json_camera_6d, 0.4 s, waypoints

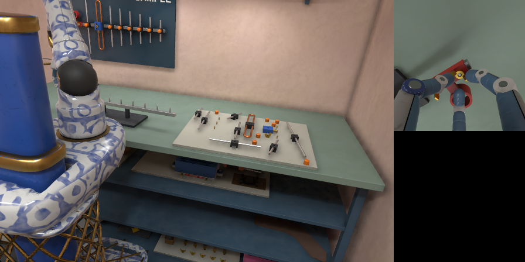R -619 -202 1321, -6 91 40, -16 -41 90, 21, tips 0 -17 146, 20 8 148, -16 9 147. Base. Camera 500, 6 -91 -41
{"arm": {"position": [-0.619, -0.202, 1.321], "rotation": [-0.986, 0.010, -0.165, -0.155, -0.407, 0.900], "gripper": 0.021, "thumb": [0.000, -0.017, 0.146], "index": [0.020, 0.008, 0.148], "middle": [-0.016, 0.009, 0.147]}, "base": [0.000, 0.000, 0.000]}

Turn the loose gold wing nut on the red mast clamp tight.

{"arm": {"position": [-0.618, -0.200, 1.318], "rotation": [-0.970, -0.145, 0.195, 0.236, -0.379, 0.895], "gripper": 0.007, "thumb": [0.000, -0.018, 0.147], "index": [0.010, 0.010, 0.145], "middle": [-0.016, 0.009, 0.147]}, "base": [0.000, 0.000, 0.000]}
